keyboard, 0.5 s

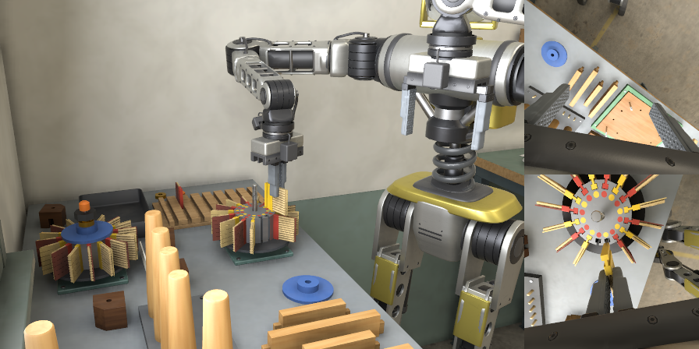R 32 418 1113, 0 100 0, 74 0 67, 6. L 280 218 832, 0 100 0, 69 0 -73, 110. Base. Camera 585, 0 32 95, 100 0 0

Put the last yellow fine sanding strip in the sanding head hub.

R> a1 f14 w1 e1 x6
